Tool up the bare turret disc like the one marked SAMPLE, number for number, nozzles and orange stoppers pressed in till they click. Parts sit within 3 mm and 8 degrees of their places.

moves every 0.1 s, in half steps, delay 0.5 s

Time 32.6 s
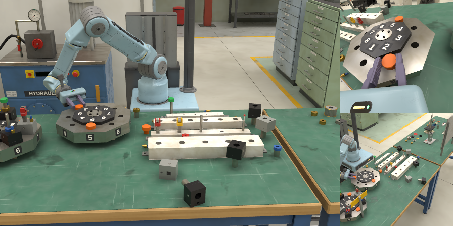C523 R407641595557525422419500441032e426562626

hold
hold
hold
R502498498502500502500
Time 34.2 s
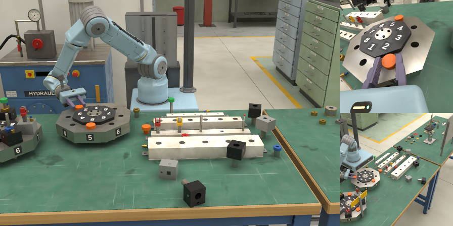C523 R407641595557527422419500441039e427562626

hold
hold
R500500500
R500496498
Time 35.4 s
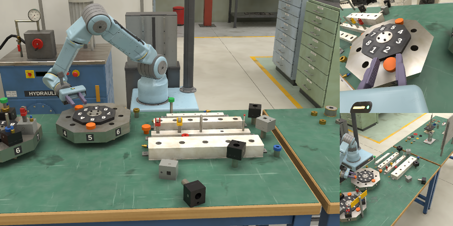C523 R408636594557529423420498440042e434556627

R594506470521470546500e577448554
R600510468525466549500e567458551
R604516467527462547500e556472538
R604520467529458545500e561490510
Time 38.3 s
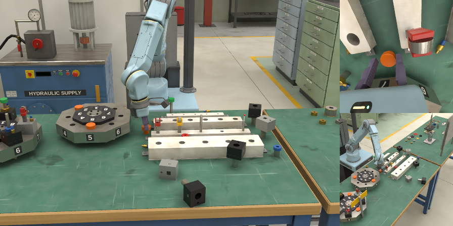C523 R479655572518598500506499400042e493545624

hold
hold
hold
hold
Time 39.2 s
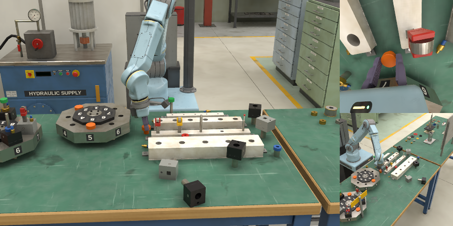C523 R479655572518598500505499400032e493545624

R434434553500464500500
R423450560500456500500
R419468566502452500500
R423482562502454498500
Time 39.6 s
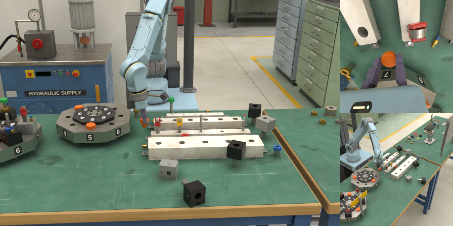C523 R477646574517599501510499401032e492541629

R432490555500460498500
R454506535500474500500
R476522520502486500500
R491526507502494500500
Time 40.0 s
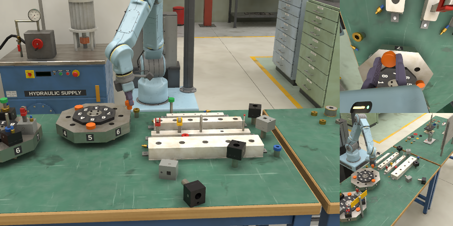C523 R459632588516598506543499410032e481532643

R496522502
R498512500
hold
hold
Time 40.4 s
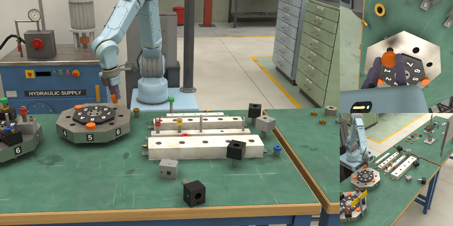C523 R449633596515598510561499421032e476532645

hold
hold
R502502500
R502504502500500502500
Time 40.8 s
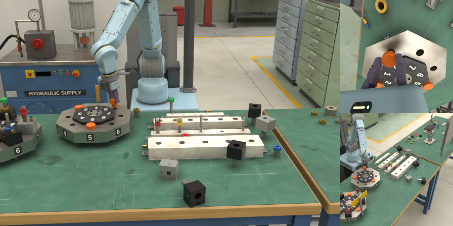C523 R448636597515598511562499421032e475532643

R502506502
R500508500
R500512498
R500512500
R500512500
R500512500
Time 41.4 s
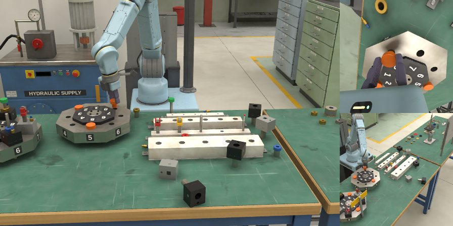C523 R448637597514598511562499421032e476532643

R500510500
R500510502
R500512500
R500512500
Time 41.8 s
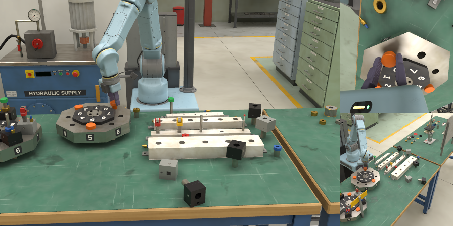C523 R448639597514598511562499421032e475533642

R500510500
R500508500
R500510500
R500514500
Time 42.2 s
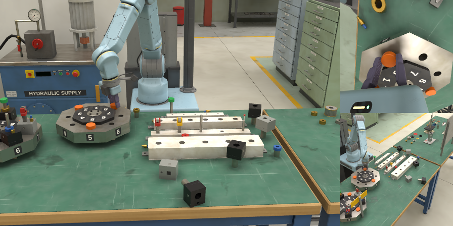C523 R448642597514598510562499421032e475534640

R500516500
R500518500
R500520500
R500524500
R500500500
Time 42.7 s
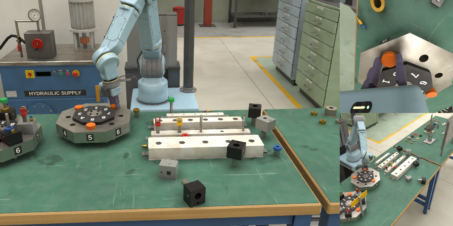C523 R448643597514598511561500421032e475534639

hold
hold
hold
hold
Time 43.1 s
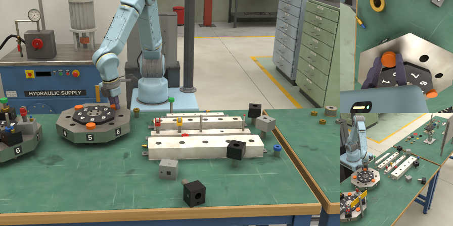C523 R448643597514598511561500421032e475535638

hold
R500498500
R500496500
R500494500
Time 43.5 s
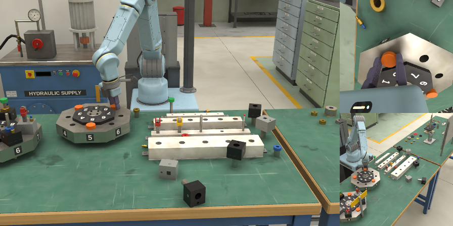C523 R448643597514598511562500421032e475535639

hold
hold
R500498500
R500500500500500500510
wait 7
R500500498
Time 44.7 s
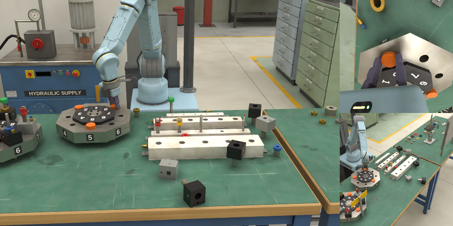C523 R448643597514598511562500421033e475535639

R502498496
R504480496
R508462499500498500514
R530456501500496500500
R561462498502492498500
R591480497502486498500
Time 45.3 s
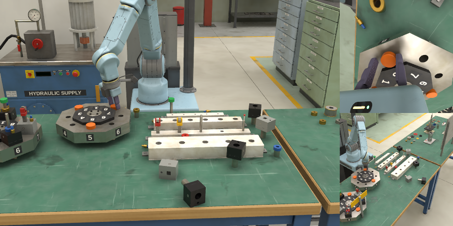C523 R448643596514598511562500421042e475535639

R609496497502484498500
R619502498504484498500
R617502498504484498500
R617504496504484498500
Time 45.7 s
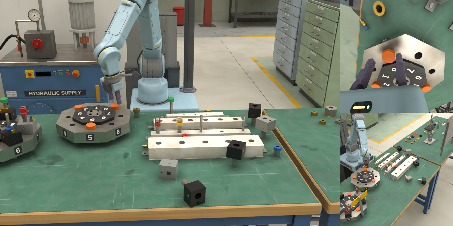C523 R452636596514598511563500422056e477532644

R619504496504484498500
R617502496502482498500
R619502498502482496500
R617502498504484496500
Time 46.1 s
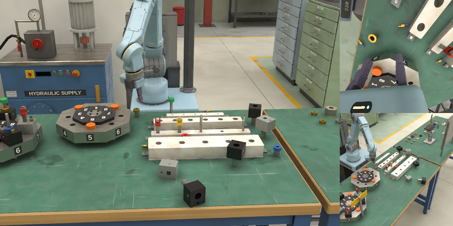C523 R475633596514598515571501429056e484530648

R617502496504484496500
R619502496502484496500
R617502498502484496500
R617502496504484496500
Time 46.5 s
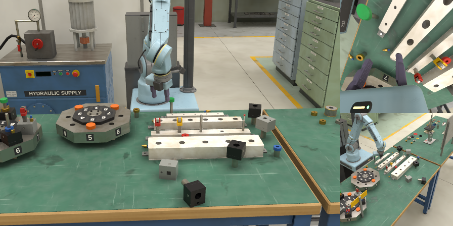C523 R501634595512597519579502439056e493531648

R617502496504484496500e558530480
R619504496504484496500
R619504498502484496500
R617502496502484496500
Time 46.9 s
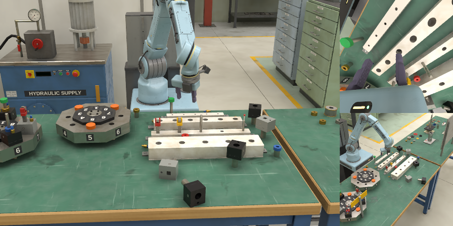C523 R527635594512597523586502450056e502534644

R615502496505484494500
R607502497505486494500
R593504498502488496500
R571504497500490496500
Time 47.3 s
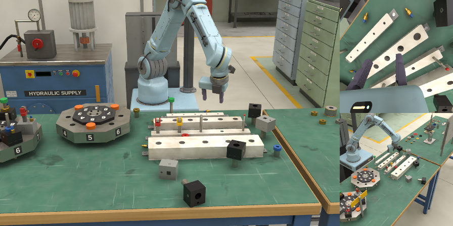C523 R556635594510595528593501462056e518543638

R549508497500494498500
R532506499502496498500
R522508500
hold
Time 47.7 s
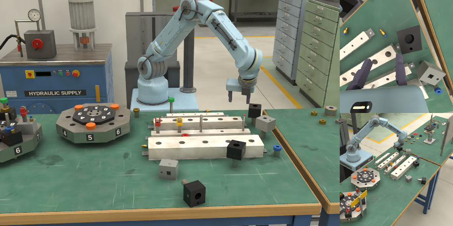C523 R578636593510594532596500472056e527551634

R502502500
hold
hold
hold
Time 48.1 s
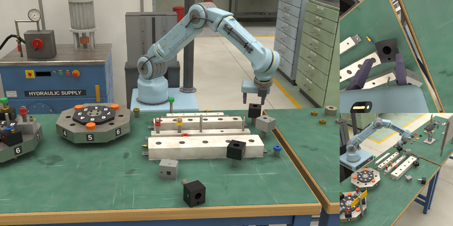C523 R591637593509594534597499478056e534558631

R502512504
R503526508
R503534510498500500500
R503532512
R501528510
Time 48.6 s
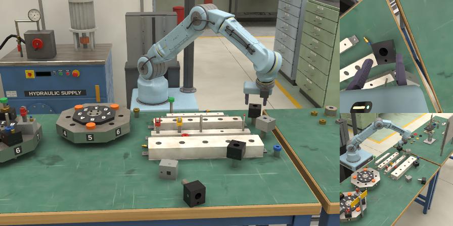C523 R592638593509594534597498478056e535559631

R501522508
R497516506
R493508505
hold
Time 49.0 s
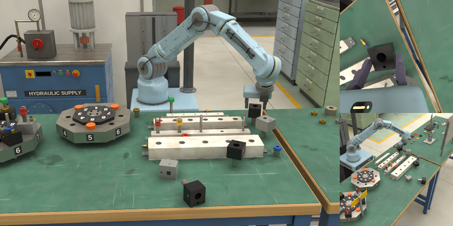C523 R592644595509594533597498478056e536560631

hold
R500500500500500500479
hold
hold
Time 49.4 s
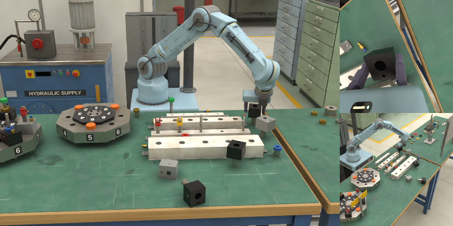C523 R592648596509594533597498478056e537560631

hold
hold
hold
hold
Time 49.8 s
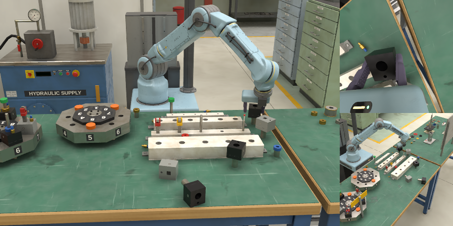C523 R592648596509594533597498478048e536560631

hold
R500482500
R492464497
R467448493500502500500
R439442486500504502500
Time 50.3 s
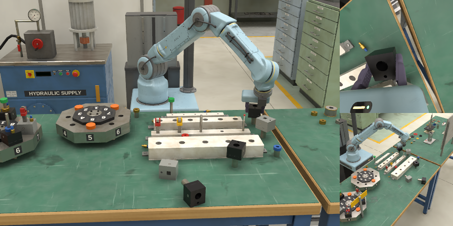C523 R591648596509594533597499478048e537560631

R412452481500508502500
R392468477500510502500
R384480474500510502500
R382484474502508502500
R382486476502508502500
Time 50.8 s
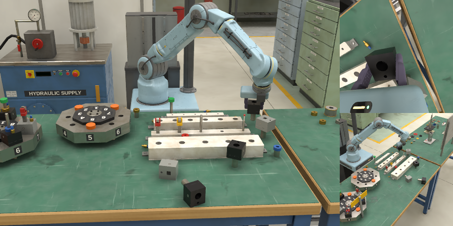C523 R587641595510594533597498477048e531554633

R382486476500510502500
R382484476500510502500
R384484476500510502500
R382486474500510502500
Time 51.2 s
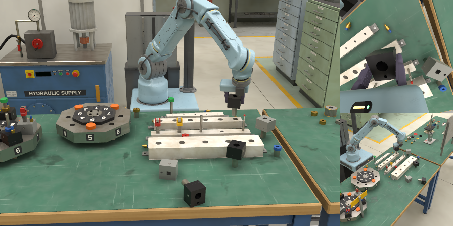C523 R564635590512594532595498470048e517545634

R384486476500510502500
R384486476502510502500
R384486476502510500500
R386484474500510500500
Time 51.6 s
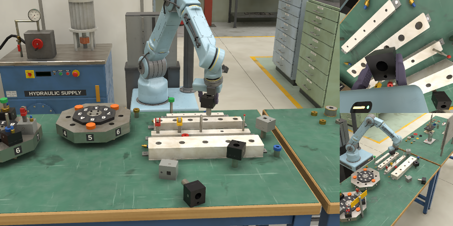C523 R538632585514594531593498463048e504540635

R382484474500508502500
R384486476500508502500e464506482
R384486474500510502500
R384486474500510502500
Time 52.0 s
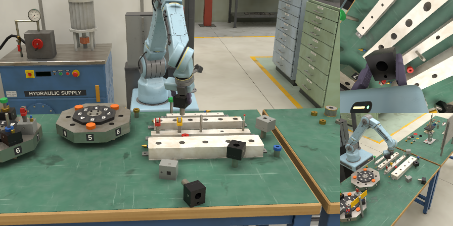C523 R515630580516594530590499457048e496539634

R382486476502510502500
R384486476502510500500
R384486476500510500500
R382488476500510502500
